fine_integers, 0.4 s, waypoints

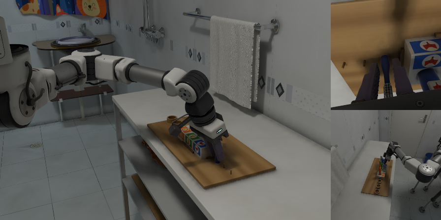R 702 -190 40, 33 -9 -94, 25 97 0, 22. Camera 16 -715 507, 64 68 -36, 71 -70 -4
70222,-18999,4016,3573,27725,-674,2242

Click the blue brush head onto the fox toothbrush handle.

70734,-19060,3254,3721,27705,-733,742
